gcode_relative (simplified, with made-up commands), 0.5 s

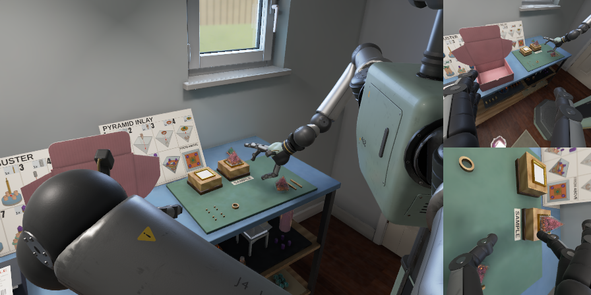R 361 -491 112, 65 -20 -73, 54 -55 63, 69, tips 0 -44 145, 23 102 129, 0 42 147, -23 103 129. L 579 235 418, 13 -86 -49, -99 -15 0, 126, tips 0 76 145, 23 -74 147, 0 -74 147, -23 -74 147. Base. Camera 378 642 750, 11 -89 -44, -99 -13 2

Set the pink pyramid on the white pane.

T1 G91 G1 X-89.2 Y-9.1 Z-23.0 A38.0 B-0.3 C-19.2 S69.4
T2 G91 G1 X-0.3 Y-0.1 Z0.0
